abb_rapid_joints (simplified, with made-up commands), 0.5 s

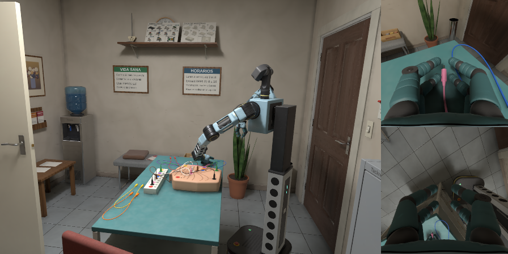R joints -37 132 9 124 -82 48 50, 373 -322 191, -2 -10 -99, -100 0 2, 24, tips 18 -20 131, 19 20 131, -19 20 131, -19 -20 131. L joints 53 31 -106 57 -5 48 139, 457 58 29, 1 -91 -41, -100 -1 0, 12, tips 19 15 131, 19 -14 131, -19 -14 131, -19 15 131. Torso joints 828. Base. Camera -616 1716 693, 60 -77 -19, -79 -62 2
T_ROB_R: MoveAbsJ [-37.5,132.4,8.6,124.4,-81.6,48.3,49.9], v10, fine, tool0;
T_ROB_R: g_MoveTo 23.6;
T_ROB_R: Set_thumb [18.3,-19.6,131.0];
T_ROB_R: Set_index [18.6,20.1,131.2];
T_ROB_R: Set_middle [-18.6,20.0,131.3];
T_ROB_R: Set_ring [-18.6,-19.6,131.1];
T_ROB_L: MoveAbsJ [53.1,31.4,-105.5,56.6,-4.9,48.4,139.4], v10, fine, tool0;
T_ROB_L: g_MoveTo 12.5;
T_ROB_L: Set_thumb [18.5,14.8,130.9];
T_ROB_L: Set_index [18.6,-13.9,131.1];
T_ROB_L: Set_middle [-18.6,-13.8,131.0];
T_ROB_L: Set_ring [-18.6,15.1,130.8];
Set_torso [827.5];
Set_base [0.0,0.0,0.0];

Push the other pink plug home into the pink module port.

T_ROB_R: g_MoveTo 23.2;
T_ROB_R: Set_index [18.6,19.9,130.8];
T_ROB_R: Set_middle [-18.6,20.3,131.1];
T_ROB_R: Set_ring [-18.6,-19.5,131.2];
T_ROB_L: g_MoveTo 0.0;
T_ROB_L: Set_thumb [18.5,7.2,130.9];
T_ROB_L: Set_index [18.6,-4.7,131.1];
T_ROB_L: Set_middle [-18.6,-11.7,131.1];
T_ROB_L: Set_ring [-18.6,13.9,131.2];
Set_base [-0.1,0.1,0.0];
